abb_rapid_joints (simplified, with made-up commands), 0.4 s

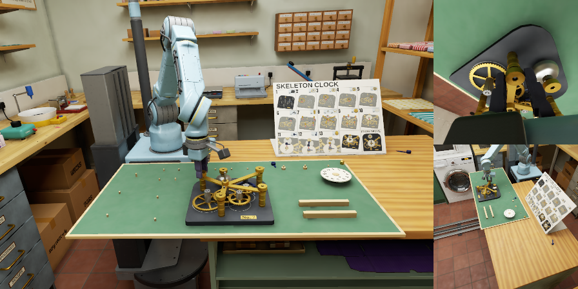R joints 56 34 -16 100 -3 57 110, 266 -473 90, 0 1 -100, 37 93 1, 25. Torso joints 523. Base. Camera 364 -1211 482, -6 92 -38, 100 4 -5
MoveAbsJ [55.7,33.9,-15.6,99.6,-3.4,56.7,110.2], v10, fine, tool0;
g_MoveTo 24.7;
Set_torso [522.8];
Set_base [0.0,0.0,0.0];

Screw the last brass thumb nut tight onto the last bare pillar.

MoveAbsJ [57.4,33.8,-12.7,99.2,-5.5,56.7,103.5], v30, fine, tool0;
g_MoveTo 15.1;
Set_base [0.0,-0.1,0.0];
